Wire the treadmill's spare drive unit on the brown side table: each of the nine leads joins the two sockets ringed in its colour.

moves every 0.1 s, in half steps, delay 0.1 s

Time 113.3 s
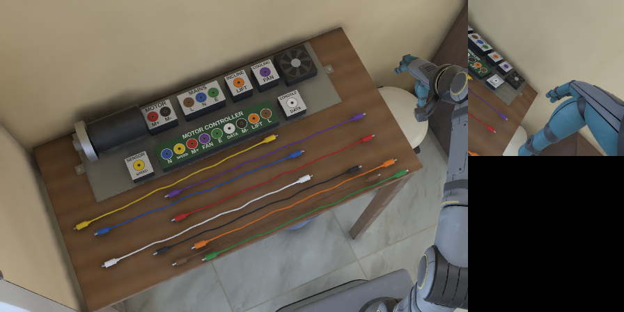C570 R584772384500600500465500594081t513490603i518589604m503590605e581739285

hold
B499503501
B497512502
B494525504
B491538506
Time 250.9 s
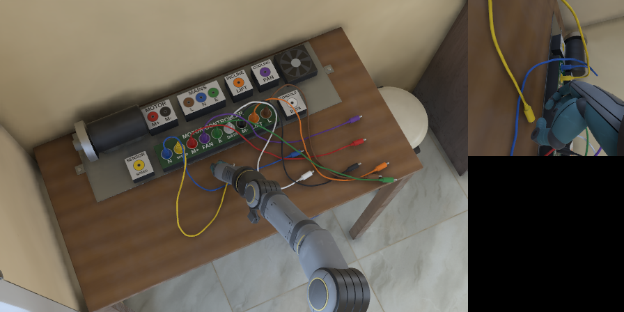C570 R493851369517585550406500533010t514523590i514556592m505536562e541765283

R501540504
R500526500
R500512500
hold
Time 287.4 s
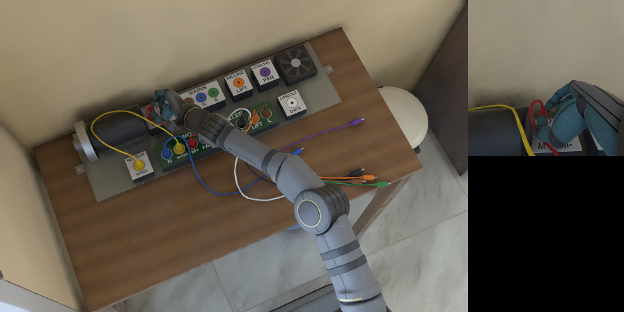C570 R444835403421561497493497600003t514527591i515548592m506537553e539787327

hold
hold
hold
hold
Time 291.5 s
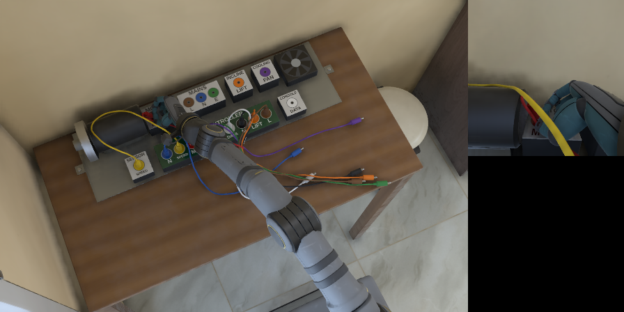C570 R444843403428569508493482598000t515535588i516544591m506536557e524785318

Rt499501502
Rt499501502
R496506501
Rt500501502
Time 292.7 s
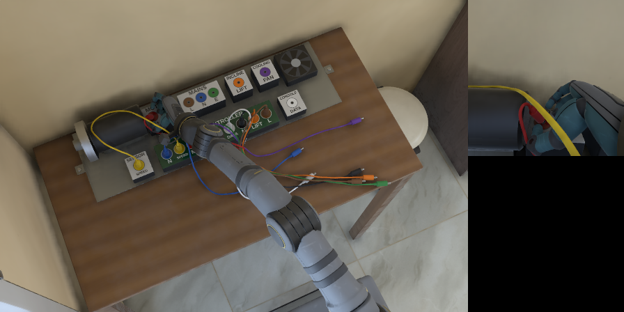C570 R443842403429570508493482598023t515511591i514557592m506536562e525784318

Rt500509500
Rt500508500
hold
Rt500503500
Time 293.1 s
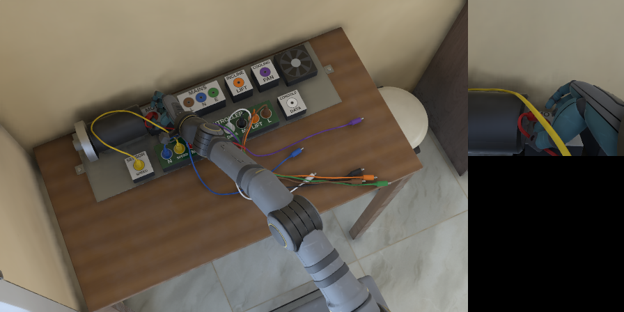C570 R443841403429570508493482598015t514519591i514557592m506536562e525784318

R502498500t500502499
hold
hold
R500498500
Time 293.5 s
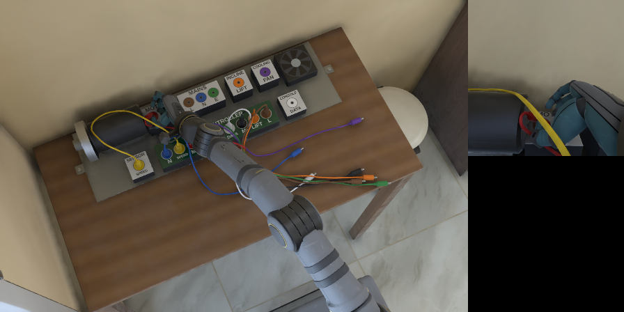C570 R443841403429570508493482598013t514522590i514557592m506536562e525784318

R504496499
R510492499t500499501
R518484497
R522478499
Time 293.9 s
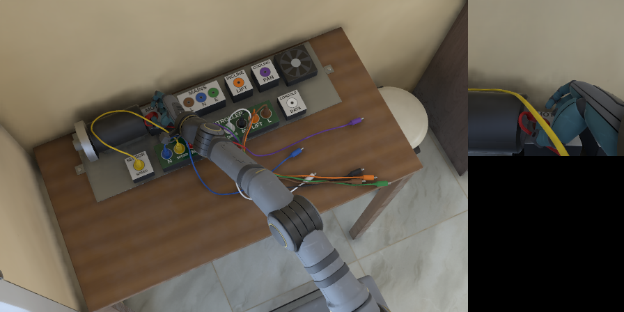C570 R444840403429570508493482598013t514521591i514557592m506536562e526782318

R524474499
R522470499
R520470497
R518468497
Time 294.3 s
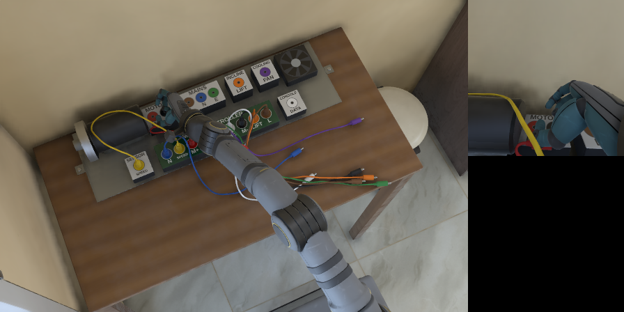C570 R447836403429569508493482598013t514521591i514557592m506536562e528777317

R516476498
R510484499
hold
hold
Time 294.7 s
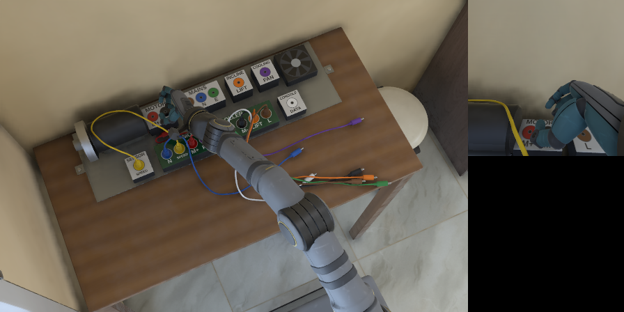C570 R449833403429570508493482598013t514521591i514557592m506536562e530774317

hold
hold
hold
R502500502
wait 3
R502482500502496500500t500502500i500498500
R504464499506490499500t501505498i501496498
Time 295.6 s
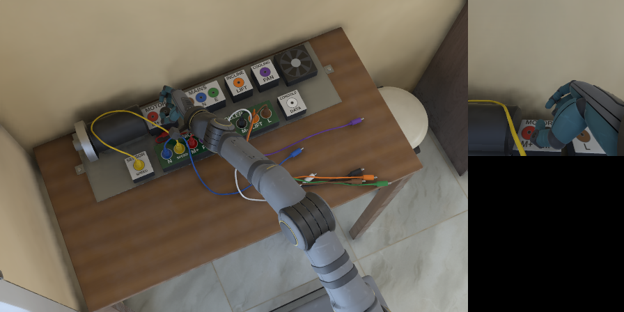C570 R449833403429570508493482598013t514521591i514557592m506536562e530774317

R508458497512478496500t500502500i500499500e574498536
R514458496520470495500t501506498i501495498m500500499e598514551
R520458497526464496500t500499501i500501501m500500501e591514542
R526458496530464496500e564502523
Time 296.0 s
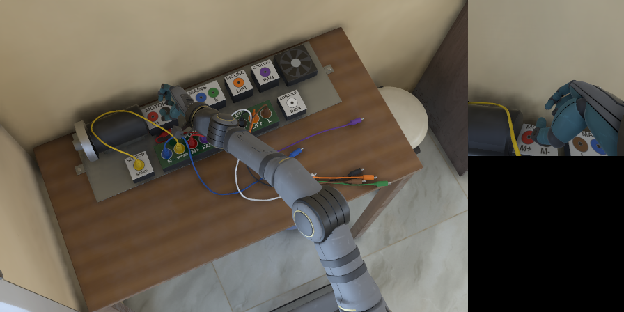C570 R451827402430571504481476595007t515526590i515553590m506536562e543775324

R529468490531464491500
R533478487533466487500
R536484487531474479500
R540484486529484474500
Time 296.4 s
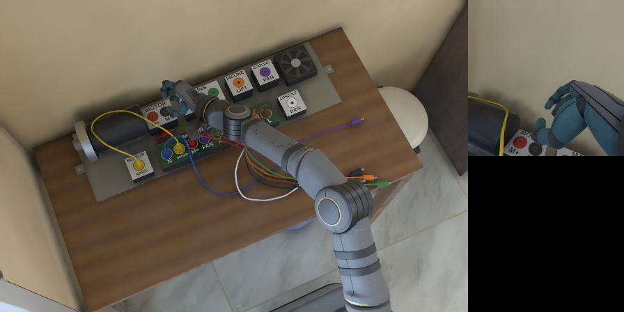C570 R456821401434575504460459582010t514523591i515556591m506536563e550773324

R540488482519500467500
R540494480511512462500
R538498482503522461500
R538496484497528464500
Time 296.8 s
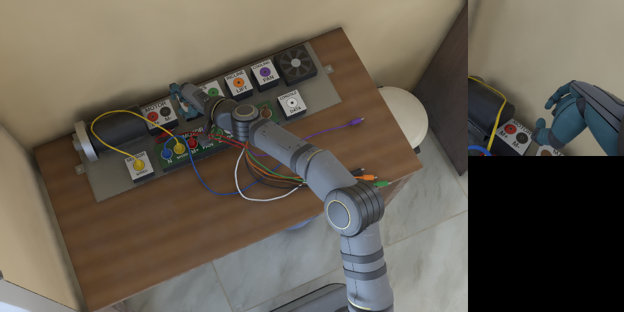C570 R462821398448584512453460579010t514523591i515556591m506536563e547763317

R539490488493532467500
R537484491491534469500
R535484491490534469500
R533484491487534467500
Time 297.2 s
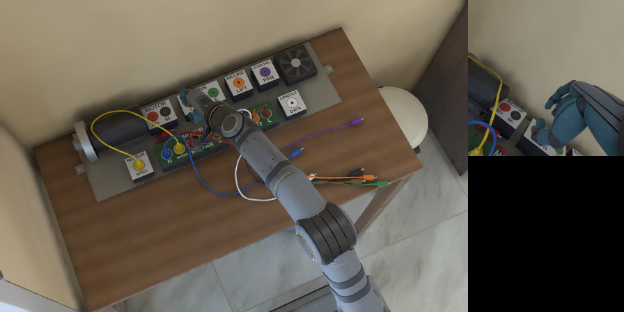C570 R469821396467593515461472588010t514523591i515556591m506536563e529757301

R531486490485534468500
R527488490485534466500
R525490490485534468500
R525494490483534466500
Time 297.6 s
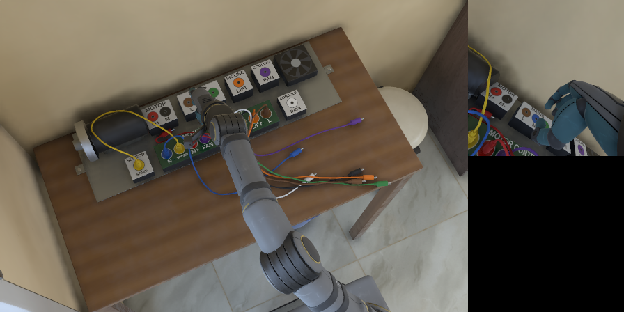C570 R474819395487599511474486596010t514523591i515556591m506536563e517763293

R529494490484532470500
R531496490484530472500
R527496490489520479500
hold
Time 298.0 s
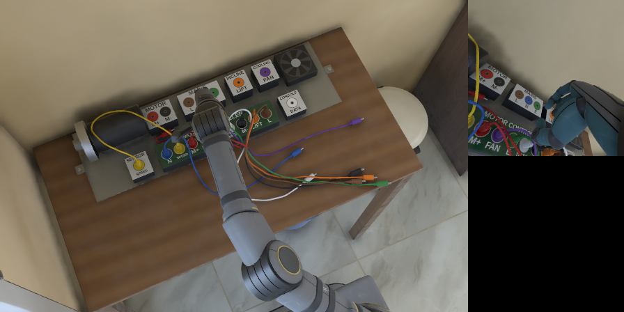C570 R480818392507600502492498600010t514523591i515556591m506536563e512769293

R508498499497504494500
hold
hold
hold
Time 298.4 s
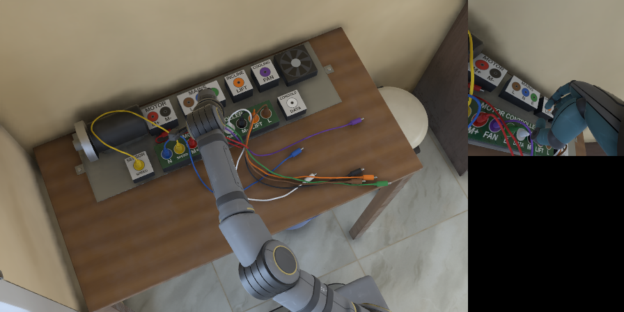C570 R481818392509600501493500600010t514523591i515556591m506536563e512770293

R488502500497510507500t500501500i500499500
R473504498495520511500
R467508497492532517500
R469514496491538520500
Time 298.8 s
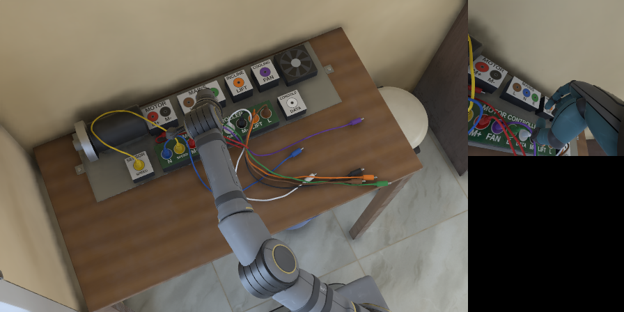C570 R477819392504600498503502600009t514524591i515555591m506536563e511772295

R475520497491542522500
R480526499491542522500
R484532498491542520500
R486534500491542520500
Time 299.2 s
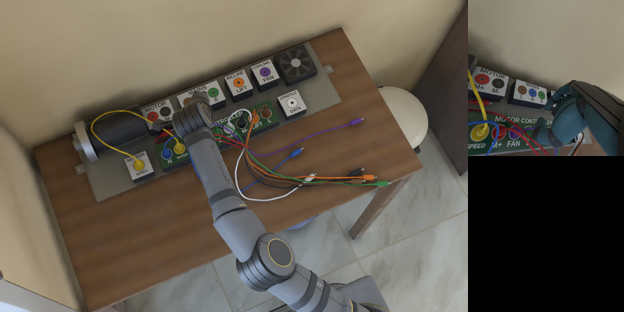C570 R473822391493600494523508597009t514524591i515555591m506536563e510778299

R490536499491542522500
R492534499491542522500
R496534499491542522500
R498532498491542520500
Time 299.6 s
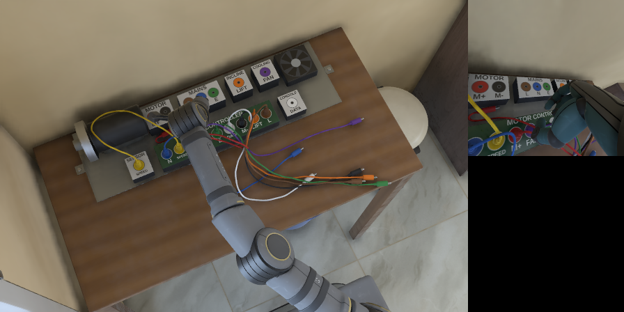C570 R471828391480598492544517588009t514524591i515555591m506536563e511782302

R498534500491540520500
R498534500492534517500
R498526500496522513500
hold
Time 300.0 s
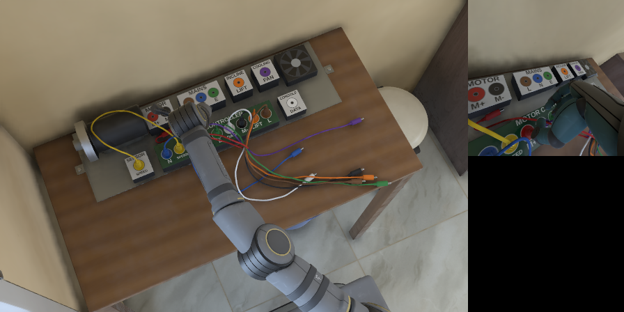C570 R470834391468594493560526575009t514524591i515555591m506536563e511785305

hold
hold
hold
R498514500
R494530501
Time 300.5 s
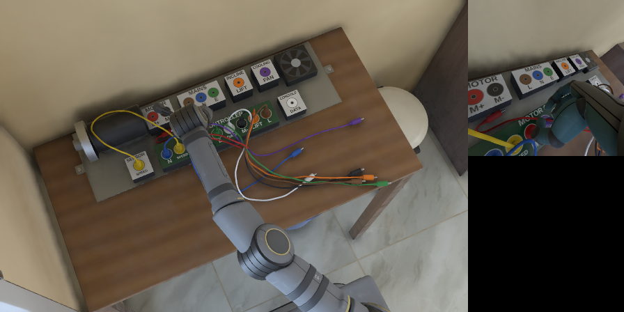C570 R470835391466594493562528574009t514524591i515555591m506536563e511785304

R490546501
R490550501
R492546501
R494536499
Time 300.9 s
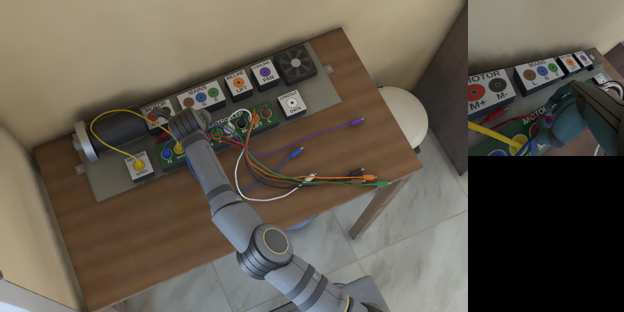C570 R468842391466594493562528574009t514524591i515555591m506536563e510789305

R496522499
hold
hold
hold
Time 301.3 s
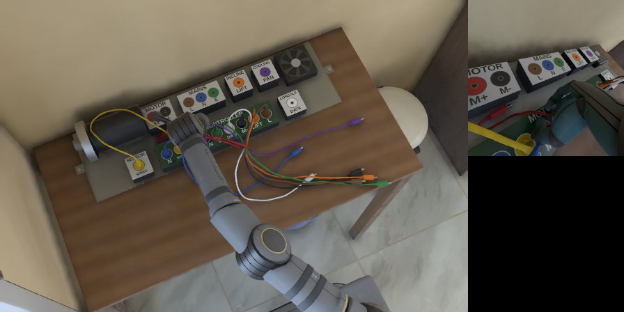C570 R467846390466594493562528574009t514524591i515555591m506536563e510790305

hold
hold
Rt500504499i500495500
hold
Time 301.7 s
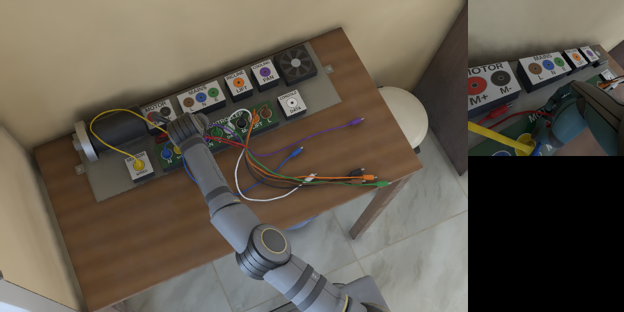C570 R467846390466594493562528574008t514525591i515554592m506536563e510790305

Rt500504500i500495500
Ri500495500
Ri501495500
Rt500502500i501495500
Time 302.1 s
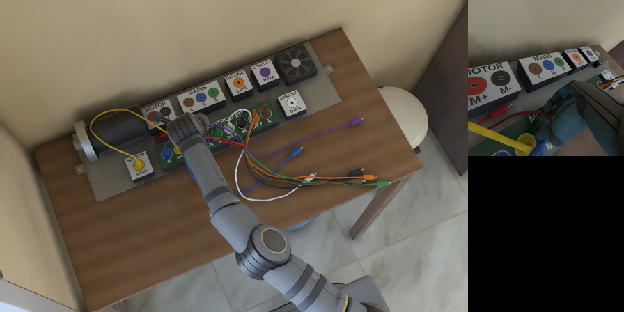C570 R467846390466594493562528574000t515529591i516547592m506536563e510790305

Rt500503500i501495500
Rt500504500i500495500
Rt500504500i500495499
Rt500505499i501496498
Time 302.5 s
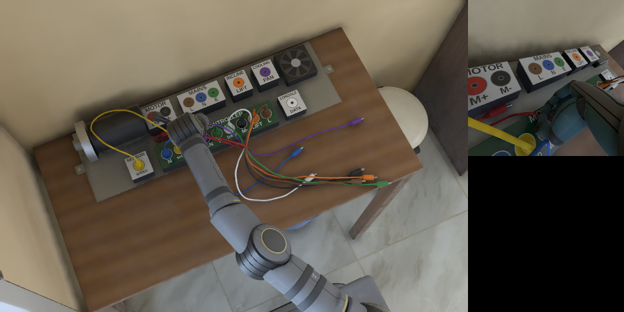C570 R467846390466594493562528574000t515531591i516543592m506536563e510790305

Rt500505499i501496498
Rt501503498i501497498
Rt501508495i501492494m500500498
Rt501512492i502488491m500500497
Rt501514491i502487490
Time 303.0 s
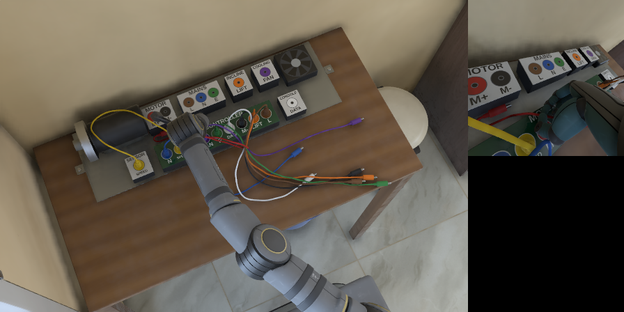C570 R467846390466594493562528574000t515532591i517542592m506536561e510790305

Rm500500497
Rt501513492
R502500500t501509494i502492493m500500499
R504500499t500501498i500502498m500500502
R504502499t500495499i499509499
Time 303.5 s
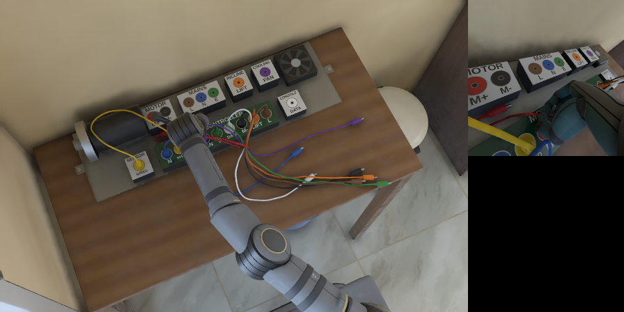C570 R467846390466594493562528574000t515532590i516543592m506536559e510790305

Rt500494500i499510500
Rt500494501i499509501m499500502
R502500500i499503501
Rt500499500
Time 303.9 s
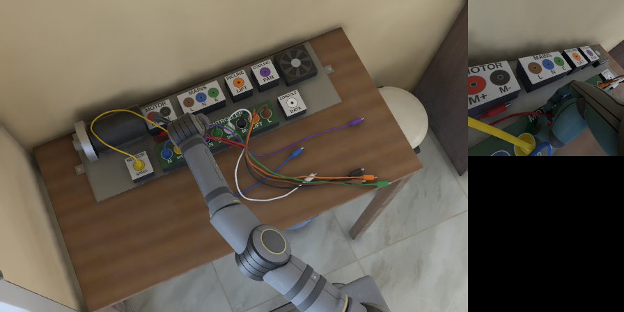C570 R467846390466594493562528574006t515526591i515553592m505536562e510790305

Ri500499500m500500501
hold
hold
Rt500505500i501495500
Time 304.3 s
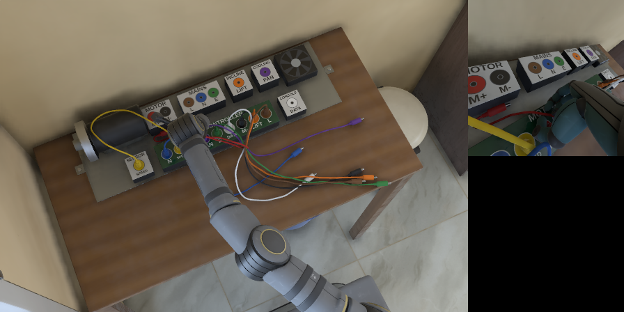C570 R467846390466594493562528574006t515526590i515553592m505536562e510790305

Rt500504500
Rt500504500i500495500
Ri500495500
Rt500502500i500495499
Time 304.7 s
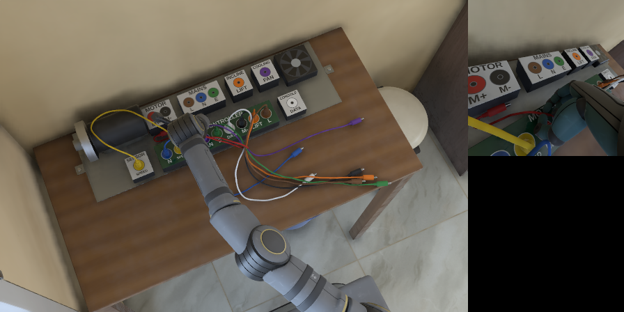C570 R467846390466594493562528574000t515530590i515547592m505536562e510790305

Rt500503500i501495499
Rt500504500i501495499
Rt500504500
Rt500505499i501495498
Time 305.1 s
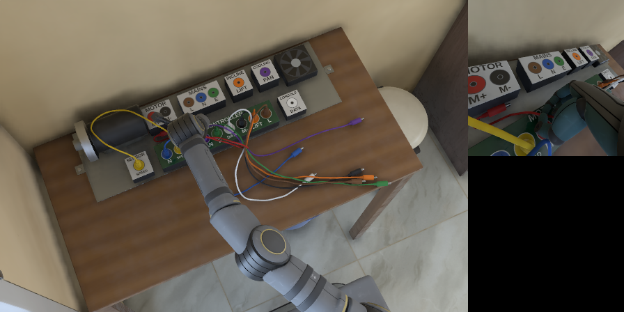C570 R467846390466594493562528574000t515532591i516544593m505536562e510790305

Rt500503498i500496498
Rt501508495i502491494m500500498
Rt502513492i503487491m500500497
Rt502514491i503487490
Rm500500497
hold
Ri503487491m500500497
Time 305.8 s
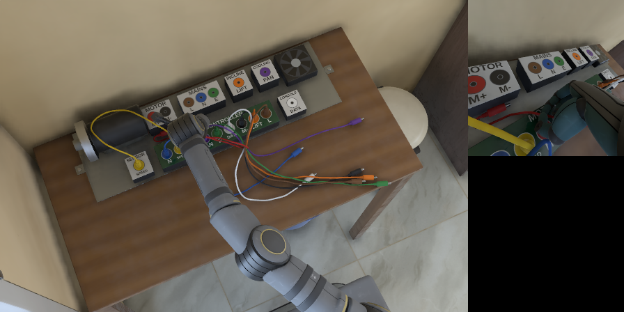C570 R467846390466594493562528574000t515532591i516544592m505536558e510790305

hold
Rm500500497
R502496500
R502484500m500500498
R502470500m500501498
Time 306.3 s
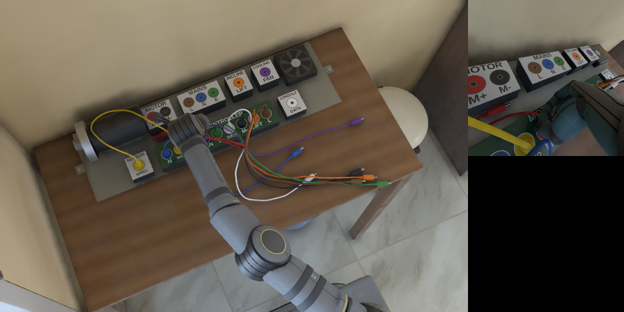C570 R467846390466594493562528574000t515532591i516544592m505536555e510790305

R504452501
R506442501
R508436503m500501499
R508436503
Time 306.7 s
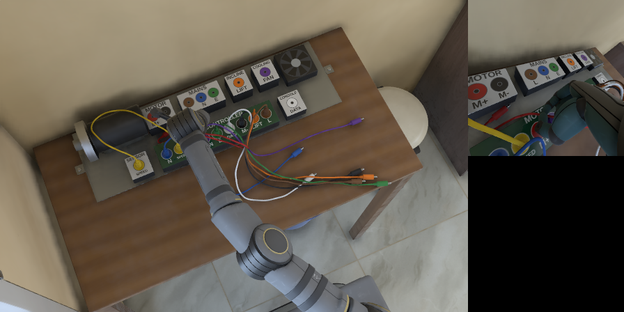C570 R468837390466594493562528574000t515532591i516544592m505538553e511786305

R510436503
R510436503
R510440503
R510448503
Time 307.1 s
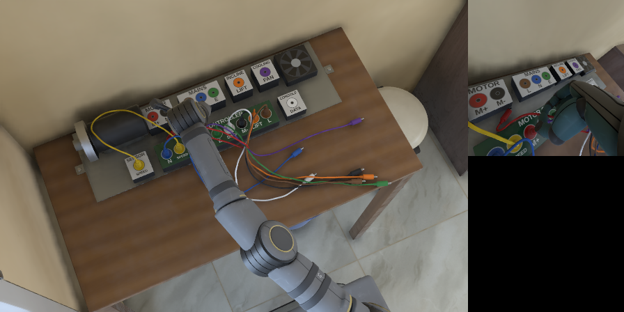C570 R470826391466594493562528574000t515532591i516544592m505538553e513783306

R506466501
R504482501
hold
hold
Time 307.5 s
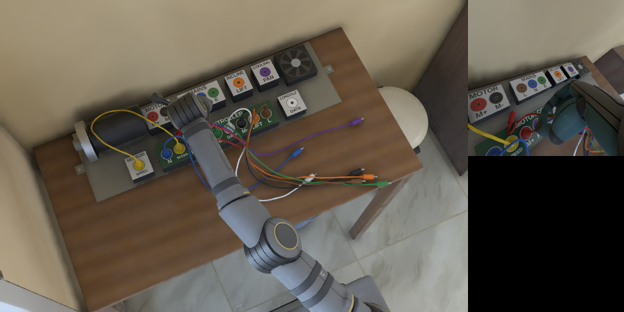C570 R470823391466594493562528574000t515532591i516544592m505538553e514782307

hold
hold
hold
hold
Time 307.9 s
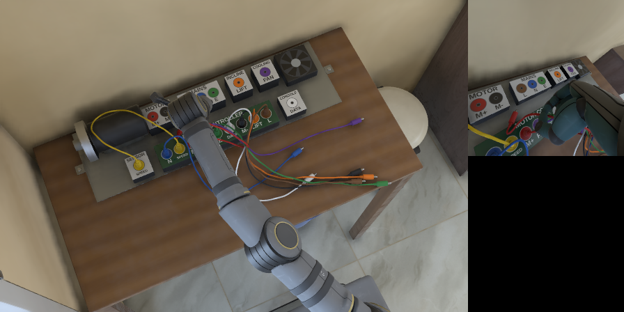C570 R470823391466594493562528574000t515532591i516544592m505538553e514782307

hold
hold
hold
R506480497
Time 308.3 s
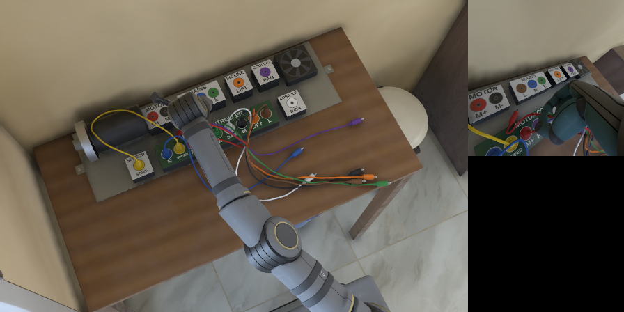C570 R470823391466594493562528574000t515532591i516544592m505538553e514782307

R509460493
R515436490
R518422487
R520414485
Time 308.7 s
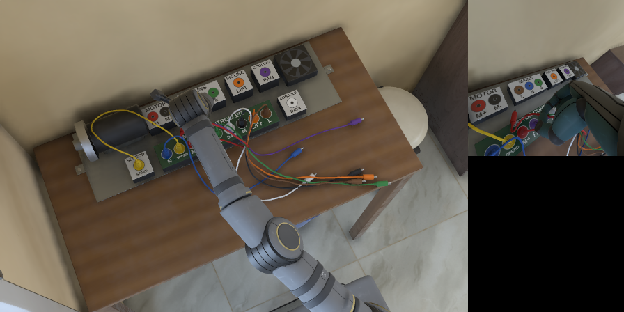C570 R472813389466594494562528574000t515532591i516544592m505538553e515778306

R520414481
R520418473e503466481
R523424464e495460464
R527438452499498496500
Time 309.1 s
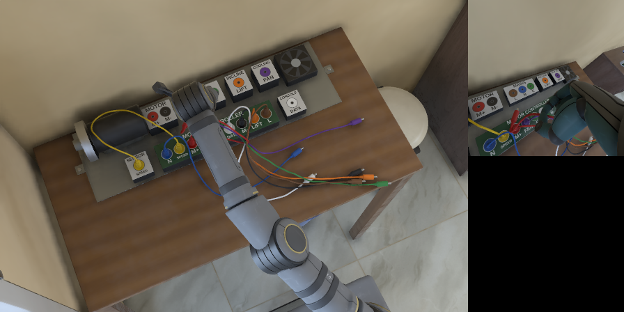C570 R475801386466594493562528574000t515532591i516544592m505538553e516772303

R530450443499494492500
R531466435499484482500
R531480431498476472500
R530492427497470466500
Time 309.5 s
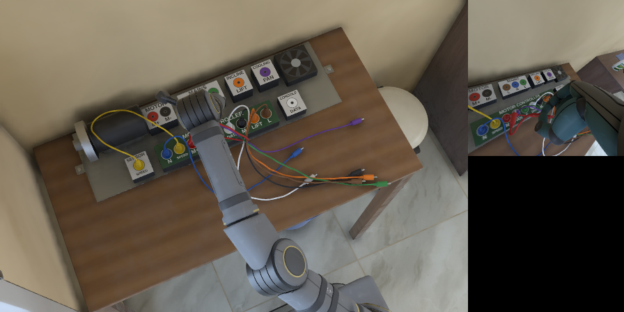C570 R480794375474596491558523578000t515532591i516544592m505538553e515764290

R530500427499468464500
R530508427499468464500
R530512425499466462500
R528516425499468462500
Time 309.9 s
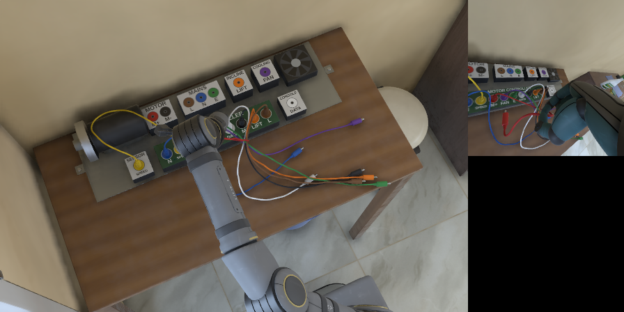C570 R485795363496599488546513588000t515532591i516544592m505538553e514759276

R528518425499466462500
R528522425499468462500e508490418
R530524425497468462500e512494417
R528528425499468462500
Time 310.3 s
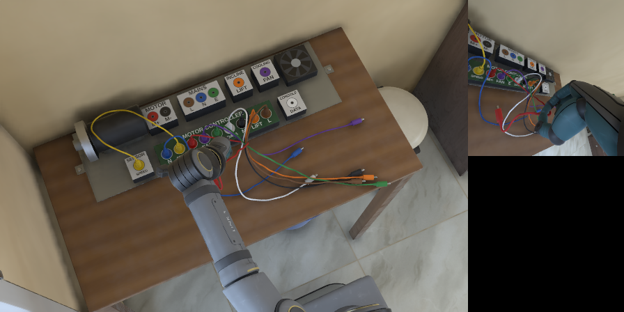C570 R491799349522597489529504596000t515532591i516544592m505538553e516756262

R528532427499468464500
R525538432499468464500
R524540440497470468500
R521536450499478476500
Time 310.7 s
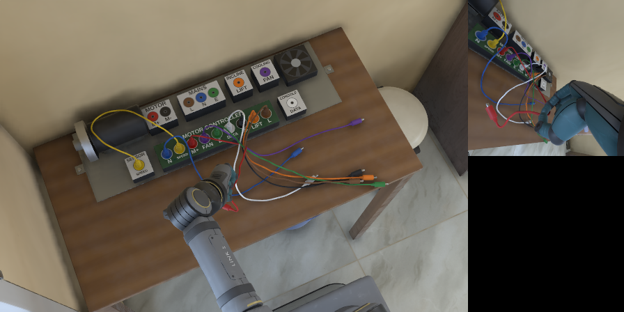C570 R495804339540591495513500599000t515532591i516544592m505538553e519756250

R517530461498488484500
R511518476
hold
R502502498500500500500
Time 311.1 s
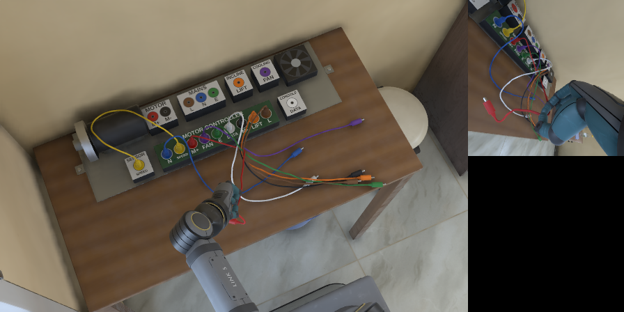C570 R498808333547588496508500600000t515532591i516544592m505538553e521757245

hold
hold
R502498502
hold
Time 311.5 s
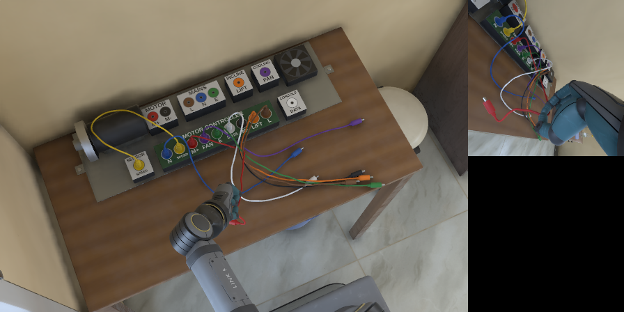C570 R498808333547588497508500600000t515532591i516544592m505538553e521757245

hold
hold
R490500503505512503500
R478502503509524509500
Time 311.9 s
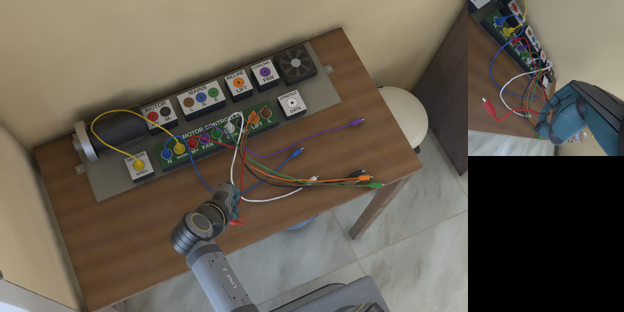C570 R497808333546589496511499599000t515532591i516544592m505538553e521757245

R472502504512536512500
R474502504514540514500
R478502503514542514500
R480502503516544514500
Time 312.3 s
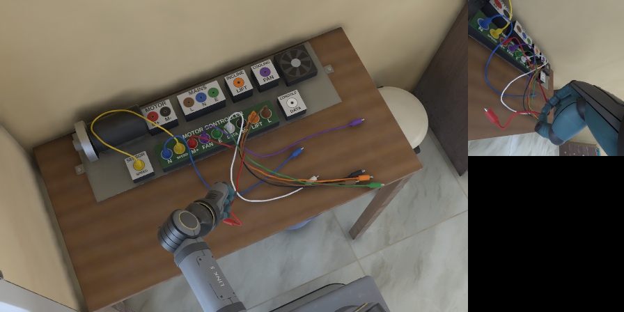C570 R493809334539592494530493595000t515532591i516544592m505538553e515762247

R480502503516544516500
R480504503516544516500
R480504503514544516500
R482504503514544514500
